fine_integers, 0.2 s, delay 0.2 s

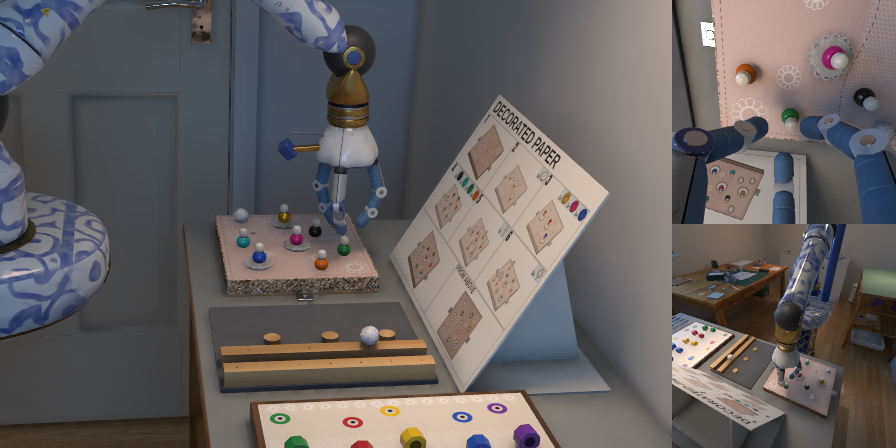R 572 143 866, 3 0 -100, 40 92 1, 31, tips 0 -24 146, 21 12 147, -20 11 146. Base. Camera 254 -1365 1474, 18 91 -37, 98 -18 5
57197,14296,86609,6410,30465,40,3122,0,-2376,14648,2060,1214,14692,-2016,1142,14632,0,0,0

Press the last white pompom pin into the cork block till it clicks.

56524,4418,86636,6436,30584,-34,3129,0,-2300,14674,2043,1218,14698,-2016,1130,14647,13,4,0
